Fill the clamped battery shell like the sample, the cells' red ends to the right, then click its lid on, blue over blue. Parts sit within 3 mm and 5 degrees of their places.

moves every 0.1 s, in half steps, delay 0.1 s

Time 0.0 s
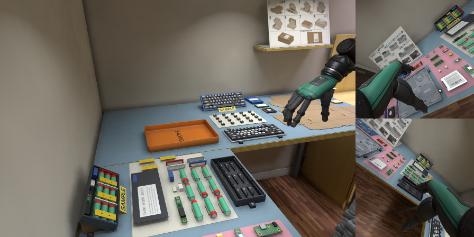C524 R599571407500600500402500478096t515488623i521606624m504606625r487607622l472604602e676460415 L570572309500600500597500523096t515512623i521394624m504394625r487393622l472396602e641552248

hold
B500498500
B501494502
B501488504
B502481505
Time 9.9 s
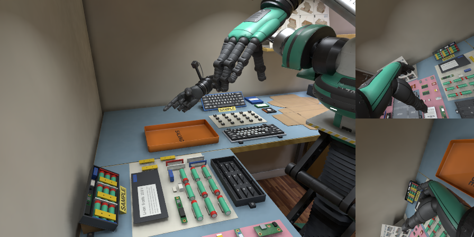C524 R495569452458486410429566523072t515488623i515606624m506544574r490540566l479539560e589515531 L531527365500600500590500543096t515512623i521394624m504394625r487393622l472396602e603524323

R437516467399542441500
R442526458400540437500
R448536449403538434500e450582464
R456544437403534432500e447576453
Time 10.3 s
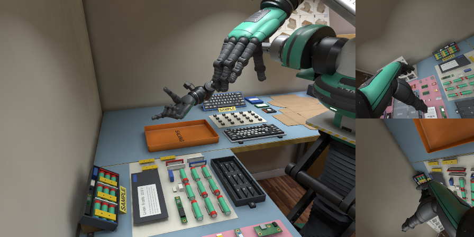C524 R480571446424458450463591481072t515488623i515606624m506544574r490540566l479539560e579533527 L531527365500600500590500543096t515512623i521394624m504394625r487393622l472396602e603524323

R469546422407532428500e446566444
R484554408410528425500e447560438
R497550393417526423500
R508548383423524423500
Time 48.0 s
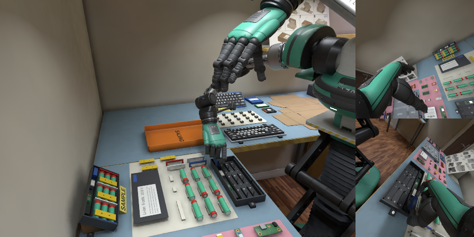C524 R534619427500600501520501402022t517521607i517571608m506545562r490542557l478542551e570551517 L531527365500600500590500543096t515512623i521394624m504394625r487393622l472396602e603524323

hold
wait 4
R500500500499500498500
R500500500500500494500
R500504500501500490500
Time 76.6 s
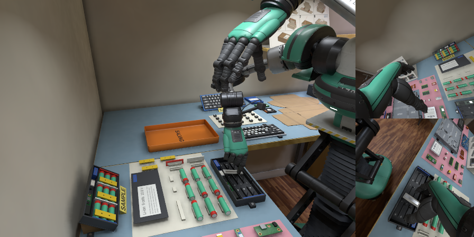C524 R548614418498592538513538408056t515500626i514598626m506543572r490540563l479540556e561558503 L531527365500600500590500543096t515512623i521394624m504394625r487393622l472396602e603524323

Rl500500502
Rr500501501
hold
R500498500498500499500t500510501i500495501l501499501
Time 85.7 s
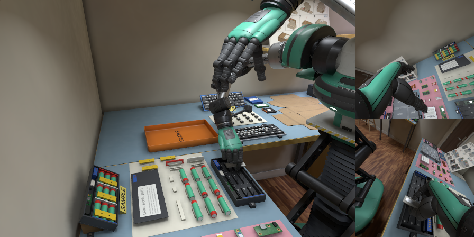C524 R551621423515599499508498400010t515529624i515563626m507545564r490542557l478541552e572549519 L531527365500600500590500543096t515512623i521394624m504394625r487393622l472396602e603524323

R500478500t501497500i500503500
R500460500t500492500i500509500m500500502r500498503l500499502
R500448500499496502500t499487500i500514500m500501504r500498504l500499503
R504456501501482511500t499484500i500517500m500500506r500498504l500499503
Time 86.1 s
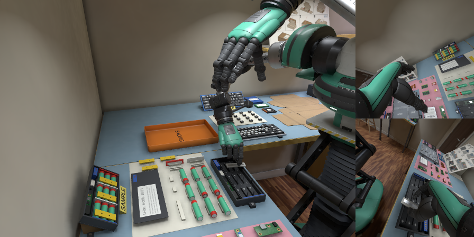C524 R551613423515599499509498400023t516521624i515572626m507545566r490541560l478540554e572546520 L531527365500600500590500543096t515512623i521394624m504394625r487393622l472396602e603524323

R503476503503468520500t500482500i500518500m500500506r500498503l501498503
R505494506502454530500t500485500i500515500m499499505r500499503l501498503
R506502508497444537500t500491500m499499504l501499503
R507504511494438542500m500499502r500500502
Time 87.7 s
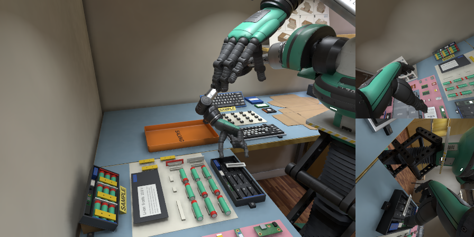C524 R550616429501570429600498499052t515501625i515593626m506543574r490540566l479539559e574549520 L531527365500600500590500543096t515512623i521394624m504394625r487393622l472396602e603524323

R500510500e495502496
R500504500500500500500e494494498
Re498496499
hold
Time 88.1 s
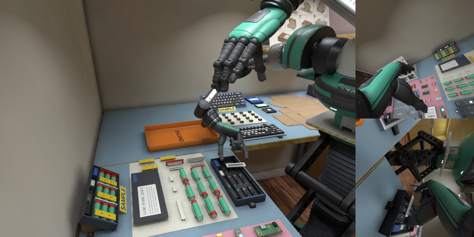C524 R550618429503569428600498502052t515501625i515593626m506543574r490540566l479539559e572551519 L531527365500600500590500543096t515512623i521394624m504394625r487393622l472396602e603524323

hold
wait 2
R502502499499498502500
R503504497499496502500
R505510489
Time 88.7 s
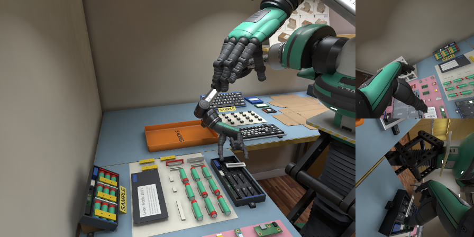C524 R550618429503569428600498503052t515501625i515593626m506543574r490540566l479539559e572551519 L531527365500600500590500543096t515512623i521394624m504394625r487393622l472396602e603524323

R503516482
R503516482
R502512488
hold
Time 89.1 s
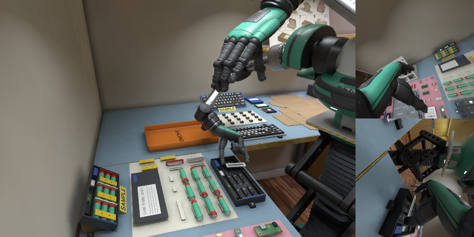C524 R551621426504569428600499504052t515501625i515593626m506543574r490540566l479539559e572554517 L531527365500600500590500543096t515512623i521394624m504394625r487393622l472396602e603524323

hold
hold
R500500500t500504500i500497500
hold
Rt500504500i500496500
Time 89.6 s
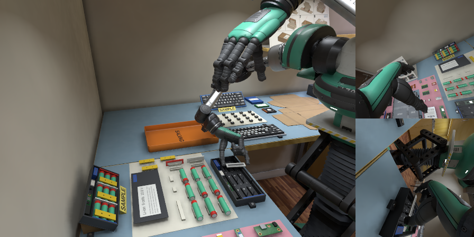C524 R551622426504569428600499504050t515503625i515591626m506543574r490540566l479539559e571555516 L531527365500600500590500543096t515512623i521394624m504394625r487393622l472396602e603524323

Rt500504500i500496500
Rt500504500
Rt500499500i500501500
Rt500504500i500497500
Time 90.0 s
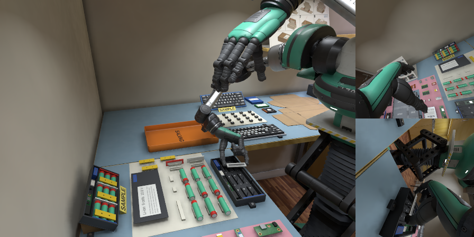C524 R551622426504569428600499504045t515506624i515588626m506543574r490540566l479539559e571555516 L531527365500600500590500543096t515512623i521394624m504394625r487393622l472396602e603524323

Rt500508500i500492500m500500497r500500497l501501498
R500496500
R500490500t500509500i500491500m500500497r500500497l501501497
R500480500502500501500m500500497r500500497
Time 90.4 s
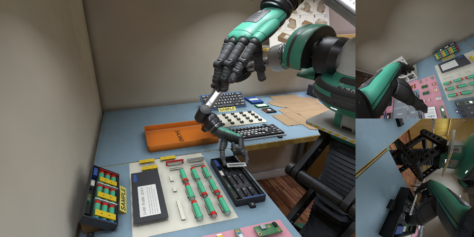C524 R551621426504569428600499504044t515507624i515587625m506544571r490540563l479540557e571555516 L531527365500600500590500543096t515512623i521394624m504394625r487393622l472396602e603524323

R501470498504500501500m500500497l500500498
R501468496512498502500m500500497r500500497l500500498
R500476492525496501500
R498486487537494501500m500500497r500501497l500501498
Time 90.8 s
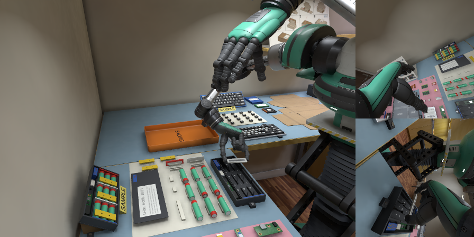C524 R551616425504576435600499505044t515507624i515587625m506544567r490540560l479540554e570553516 L531527365500600500590500543096t515512623i521394624m504394625r487393622l472396602e603524323

R496492484548494502500
R497494482555494504500m500500497r500501498l500501498
R497494482558494507500
R497494480558494507500m500501498r500501498l500501498
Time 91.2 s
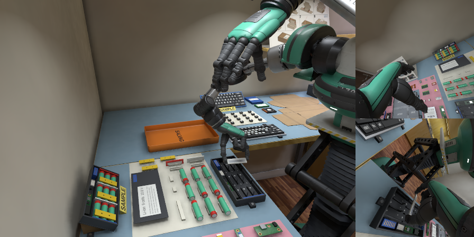C524 R550615423505594466600498509044t515507624i515587625m507544564r490541558l478541552e562558505 L531527365500600500590500543096t515512623i521394624m504394625r487393622l472396602e603524323

R497496480558494507500
R497498480558494509500e457508412
R497498480556494508500i501491500r499501499e458494410
R499498481556494508500e459480406
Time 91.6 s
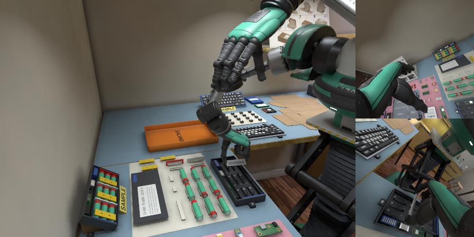C524 R549615421500600506599499513044t515507624i515587625m506545563r490542556l478542551e553560487 L531527365500600500590500543096t515512623i521394624m504394625r487393622l472396602e603524323

R499498481558494509500e465472402
R499502481557494511500e470468397
R499504481557494511500e479470394
R501504484553494512500e491474397
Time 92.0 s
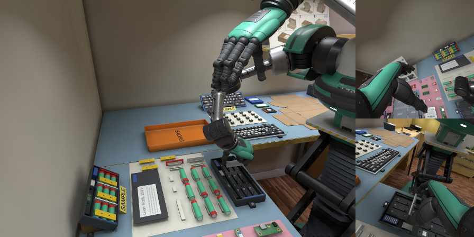C524 R548615419494592540599499516044t515507624i515587625m506545563r490543556l478542551e548555472 L531527365500600500590500543096t515512623i521394624m504394625r487393622l472396602e603524323

R500506485547494510500e498474401
R501508490537494509500e503474420
R500510494524496505500e505486447
R499508498510498503500e504494474
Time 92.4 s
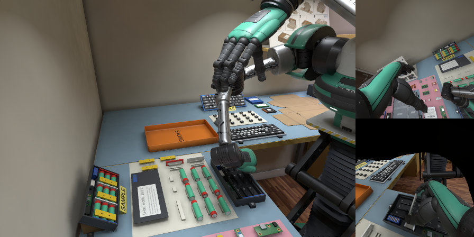C524 R548616417487574566598499520044t515507624i515587625m506545563r490543556l478542551e547550452 L531527365500600500590500543096t515512623i521394624m504394625r487393622l472396602e603524323

hold
hold
hold
hold
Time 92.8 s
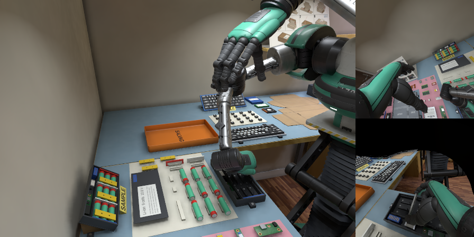C524 R548616417486573567598500521044t515507624i515587625m506545563r490543556l478542551e547549449 L531527365500600500590500543096t515512623i521394624m504394625r487393622l472396602e603524323

hold
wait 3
R500500500501502498500
R499502502499502498500e497492495
R499504502t502509500r500501500e497488495
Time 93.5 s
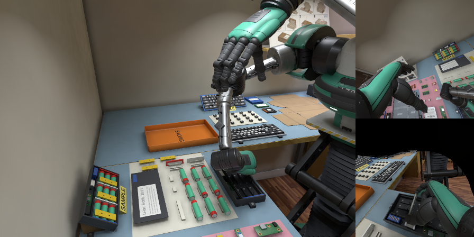C524 R548616417487573567598499520044t515507624i515587625m506545563r490543556l478542551e547549449 L531527365500600500590500543096t515512623i521394624m504394625r487393622l472396602e603524323

R500506500e498488493
R500508500e500494492
R500508500e500494492
R500506500e500492492
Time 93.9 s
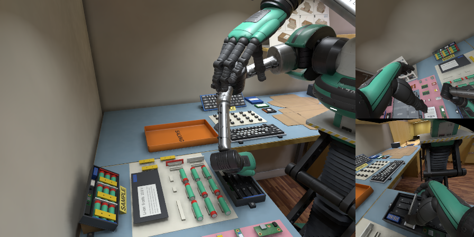C524 R547618417488573567598499520044t516506624i515587625m506545563r490543556l478542551e547547447 L531527365500600500590500543096t515512623i521394624m504394625r487393622l472396602e603524323

R500506500e500494494
R500502500
Rt499509500i500492500
hold
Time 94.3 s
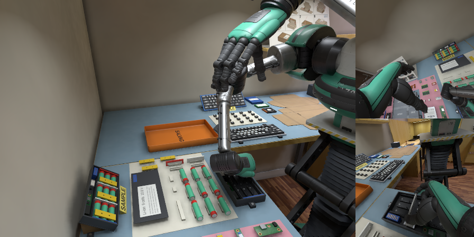C524 R547619417488573567598499520044t516506624i515587625m506545563r490543556l478542551e547546446 L531527365500600500590500543096t515512623i521394624m504394625r487393622l472396602e603524323

hold
hold
hold
R502500501499498498500e501492498
Re499488496
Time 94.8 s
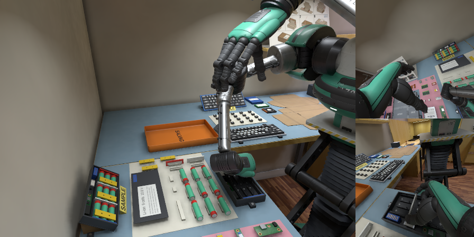C524 R547619417488573567598499520044t515507624i515587625m506545563r490543556l478542551e547546446 L531527365500600500590500543096t515512623i521394624m504394625r487393622l472396602e603524323

hold
R502502501
R502504501e501496496
hold
